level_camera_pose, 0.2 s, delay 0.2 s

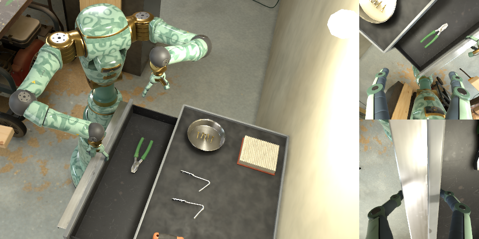R -167 1272 721, 1 100 -1, 96 -1 -28, 44, tips 0 -25 96, 0 29 96. L 35 1031 872, 0 100 0, -88 0 -48, 83, tips 0 50 96, 0 -49 97. Camera 2196, 9 80 59, 99 -12 0
R458818430501600499596499472044t500500500i500500500 L509758468500600500412500452083t500500500i500500500

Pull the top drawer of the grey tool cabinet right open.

R436818437500600500596500472029t500524492i500457478
